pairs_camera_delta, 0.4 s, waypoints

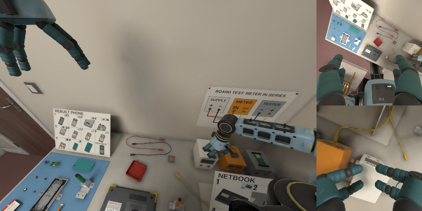R 302 266 567, 1 85 53, -96 15 -22, 22, tips 19 -19 109, 19 19 109, -19 19 109, -19 -20 109. L -256 -100 259, 0 79 61, 94 -20 27, 112, tips 19 66 131, 19 -66 131, -19 -66 131, -19 66 131. Base. Camera 1542, 0 -79 -61

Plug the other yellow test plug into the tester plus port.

R: position x=-113 y=+19 z=+7 rotation rx=+2.0 ry=-9.2 rz=-8.9 grip=+1 thumb thumb_x=+0 thumb_y=+0 thumb_z=+0 index index_x=+0 index_y=+0 index_z=+0 middle middle_x=+0 middle_y=+0 middle_z=+0 ring ring_x=+0 ring_y=+0 ring_z=+0 | L: position x=+0 y=+0 z=+0 rotation rx=+0.0 ry=+0.0 rz=+0.0 | base forward=+0 left=+0 turn_left=+0.0
